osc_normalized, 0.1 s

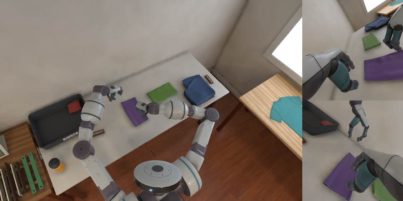R 708 -244 130, 4 0 -100, 100 9 4, 44, tips 21 26 153, 30 90 155, 6 91 155. L 935 -147 168, 4 -10 -99, -32 94 -11, 44, tips 21 -26 153, 30 -90 154, 6 -91 154. Base. Camera 67 219 1546, 41 -36 -84, -56 -83 8

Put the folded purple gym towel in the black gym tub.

[-0.003, 0.002, -0.004, 0.000, -0.001, -0.012, 0.26, 0.000, 0.000, 0.000, 0.000, 0.000, 0.000, 0.000, 0.000, 0.000, -0.034, -0.078, -0.037, 0.017, 0.008, -0.082, 0.26, 0.000, 0.000, 0.000, 0.000, 0.000, 0.000, 0.000, 0.000, 0.000, 0.000, 0.000, 0.000]
